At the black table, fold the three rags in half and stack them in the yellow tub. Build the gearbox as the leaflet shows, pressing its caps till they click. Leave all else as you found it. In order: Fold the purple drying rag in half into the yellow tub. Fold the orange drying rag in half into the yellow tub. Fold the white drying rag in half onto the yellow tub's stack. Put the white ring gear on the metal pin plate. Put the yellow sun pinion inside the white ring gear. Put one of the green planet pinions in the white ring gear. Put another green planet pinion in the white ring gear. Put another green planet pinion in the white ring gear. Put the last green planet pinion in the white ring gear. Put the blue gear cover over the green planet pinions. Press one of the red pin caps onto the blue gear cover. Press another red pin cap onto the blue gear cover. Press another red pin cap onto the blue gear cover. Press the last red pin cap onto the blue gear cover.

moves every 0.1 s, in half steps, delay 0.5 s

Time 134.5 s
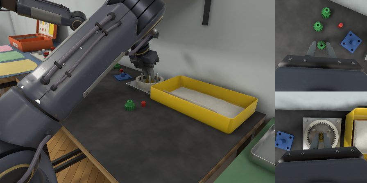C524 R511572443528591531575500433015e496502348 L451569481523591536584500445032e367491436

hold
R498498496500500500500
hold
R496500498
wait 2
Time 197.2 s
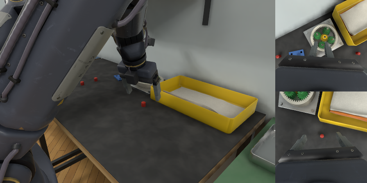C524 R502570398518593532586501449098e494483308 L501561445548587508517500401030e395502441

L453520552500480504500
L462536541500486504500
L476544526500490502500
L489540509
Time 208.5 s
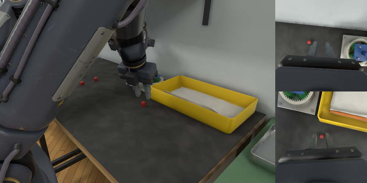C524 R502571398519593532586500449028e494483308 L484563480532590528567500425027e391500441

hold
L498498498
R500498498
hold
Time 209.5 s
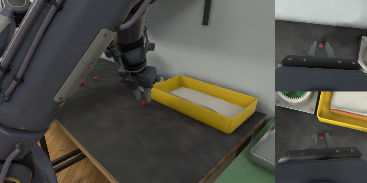C524 R503574398519593532586500449028e495484309 L478573489532590529567500426027e387505445

R502508498 L500508498
R500508498 L500510498
hold
hold
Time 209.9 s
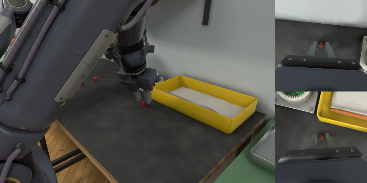C524 R502576398519593532587500450028e495485310 L478576489532590529567500425027e387505445

hold
R498498498500500500472 L498498500500500500473
hold
hold
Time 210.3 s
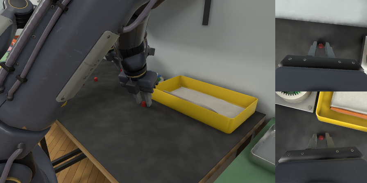C524 R503578398519593532586499450028e496485311 L478578488532590528567500426027e388506446

L498498498
hold
hold
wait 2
R500482500500498500500
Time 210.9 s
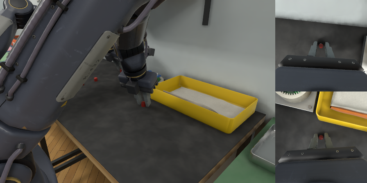C524 R503578398519593532586499450014e496485310 L478578489532591528567500426014e388506446

R500460502
R501438506500496500500
R501428514
R507440537500496500500
R511456559500494500500
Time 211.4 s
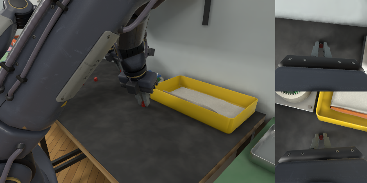C524 R503578398519593532587499450014e496485310 L478578489532591528567500426014e388506446

R513476574
R513484577502496500500
R515492580502496498500
R517496578500496498500
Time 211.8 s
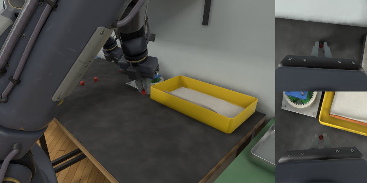C524 R503565400518593533588500452014e493483308 L478578489532591528567500426014e388506446

R515498580500496500500
R513500576502496500500
R511506557502496498500
R507510535
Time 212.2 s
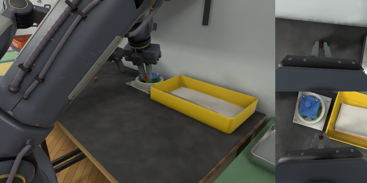C524 R506561416517593533589500455014e497488318 L478578489532591528567500426014e388506446

R503506514
R500500504
hold
hold
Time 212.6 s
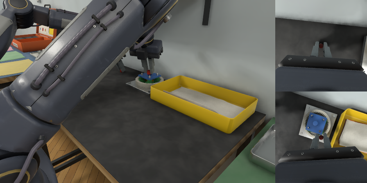C524 R509561432516593534591500458014e499495333 L478578489532591528567500426014e388506446

R500500498
R500502498500500502500
R500504498
hold
R498502496
R498504496
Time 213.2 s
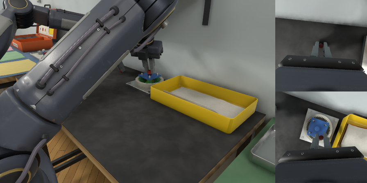C524 R510562436516593534591499458014e499498337 L478578489532591528567500426014e388506446

R500504498
R500504498
R500502498
R498504498
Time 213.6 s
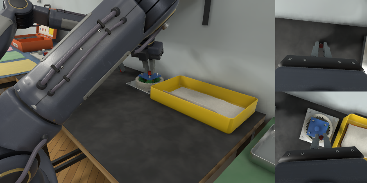C524 R510563436516593534591500458014e500498337 L478578489532591528567500426014e388506446

hold
R498504498
hold
R500504498
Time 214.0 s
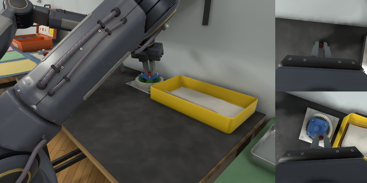C524 R510564435516593534591500458014e500498337 L478578489532591528567500426014e388506446

R500504498
R500504498
R498504498
R498506498
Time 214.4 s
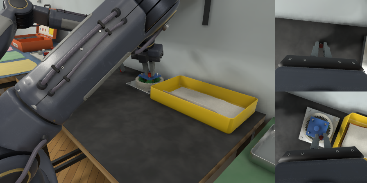C524 R510565435516593534591500458014e500499337 L478578489532591528567500426014e388506446

R498508498
hold
R500498498500500500500
hold
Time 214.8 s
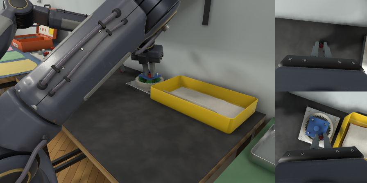C524 R510566435516593534591500458014e500499338 L478578489532591528567500426014e388506446

hold
hold
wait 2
R498500498
R498502498
